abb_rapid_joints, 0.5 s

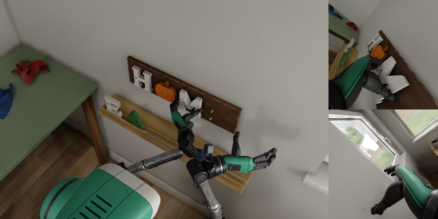R joints 68 11 -21 127 -40 -106 102, 537 -247 453, 100 -4 -7, -3 -100 6, 96, tips 15 -18 120, 21 111 121, 4 111 123, -13 111 119, -28 109 99. L joints 63 0 -43 87 -49 -94 145, 694 92 260, 99 3 -10, 3 -100 0, 96, tips 14 10 124, 21 -103 125, 4 -102 125, -12 -102 122, -28 -96 106. Torso joints 172. Base. Camera -154 -350 1428, 52 35 -78, 55 -83 0
T_ROB_R: MoveAbsJ [68.4,10.5,-20.5,127.4,-40.0,-106.5,101.6], vmax, fine, tool0;
T_ROB_R: g_MoveTo 96.0;
T_ROB_R: Set_thumb [15.2,-17.6,120.1];
T_ROB_R: Set_index [21.3,110.6,121.5];
T_ROB_R: Set_middle [4.3,111.2,122.6];
T_ROB_R: Set_ring [-12.7,111.5,118.9];
T_ROB_R: Set_little [-28.0,109.3,98.9];
T_ROB_L: MoveAbsJ [63.2,0.3,-42.9,86.6,-48.5,-94.1,145.2], vmax, fine, tool0;
T_ROB_L: g_MoveTo 96.0;
T_ROB_L: Set_thumb [14.5,9.8,123.7];
T_ROB_L: Set_index [21.0,-102.6,125.2];
T_ROB_L: Set_middle [4.0,-102.1,125.2];
T_ROB_L: Set_ring [-12.3,-101.8,121.6];
T_ROB_L: Set_little [-27.7,-96.3,106.0];
Set_torso [171.6];
Set_base [0.0,0.0,0.0];

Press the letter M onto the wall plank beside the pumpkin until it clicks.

T_ROB_R: MoveAbsJ [68.1,10.5,-20.4,126.8,-39.8,-105.9,102.1], vmax, fine, tool0;
T_ROB_R: Set_thumb [15.3,-17.7,120.0];
T_ROB_R: Set_index [21.4,110.3,121.2];
T_ROB_R: Set_middle [4.4,111.0,122.7];
T_ROB_R: Set_ring [-12.6,111.0,119.0];
T_ROB_R: Set_little [-28.8,109.9,98.5];
T_ROB_L: MoveAbsJ [65.6,-1.3,-41.9,80.0,-48.0,-90.9,147.2], vmax, fine, tool0;
T_ROB_L: g_MoveTo 81.3;
T_ROB_L: Set_thumb [16.1,-32.7,125.8];
T_ROB_L: Set_index [20.1,-81.0,128.1];
T_ROB_L: Set_middle [3.9,-90.0,125.3];
T_ROB_L: Set_ring [-12.1,-96.1,122.4];
Set_base [-0.7,0.0,0.0];
